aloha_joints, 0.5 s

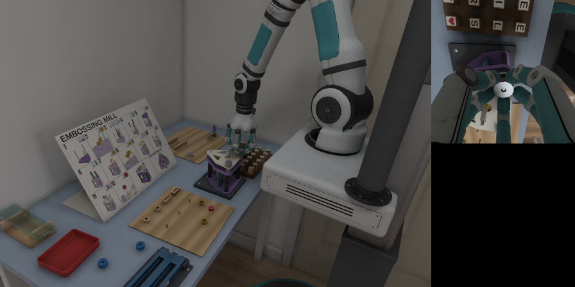R joints 18 18 139 0 23 -151, 385 -104 146, 0 0 -100, -69 73 0, 25, tips 0 -20 147, 19 -7 147, 13 17 146, -11 17 147, -19 -6 146. Torso joints 721. Base. Camera -65 792 686, 47 -75 -46, -83 -55 5
[0.310, 0.306, 2.426, -0.004, 0.409, -2.634, 0.16, 0.000, -0.020, 0.147, 0.019, -0.007, 0.147, 0.013, 0.017, 0.146, -0.011, 0.017, 0.147, -0.019, -0.006, 0.146, 0.721, 0.000, 0.000, 0.000]

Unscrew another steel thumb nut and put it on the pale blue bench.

[0.310, 0.307, 2.425, -0.006, 0.409, -1.588, 0.22, 0.000, -0.025, 0.146, 0.024, -0.008, 0.147, 0.015, 0.020, 0.147, -0.014, 0.021, 0.147, -0.024, -0.008, 0.146, 0.721, 0.000, 0.000, 0.000]
